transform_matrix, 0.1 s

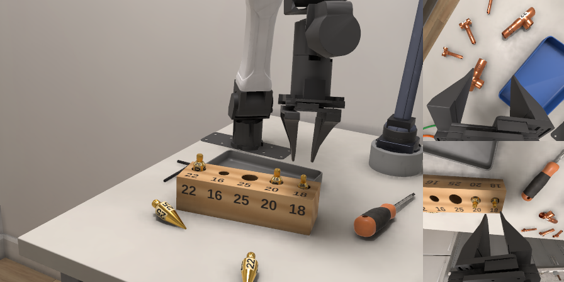R 317 -77 913, 24 11 -97, -45 89 0, 26. L 347 343 913, 39 -29 -88, -86 -45 -23, 75. Camera 1090 208 1227, -81 -47 -34, -51 86 3
right matrix: -0.861 -0.450 0.236 0.317 -0.436 0.893 0.114 -0.077 -0.262 -0.005 -0.965 0.913; gripper: 0.026
left matrix: 0.325 -0.864 0.386 0.347 -0.848 -0.447 -0.286 0.343 0.419 -0.234 -0.877 0.913; gripper: 0.075

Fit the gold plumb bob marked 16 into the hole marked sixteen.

right matrix: -0.861 -0.451 0.233 0.319 -0.435 0.892 0.121 -0.072 -0.262 0.003 -0.965 0.892; gripper: 0.022
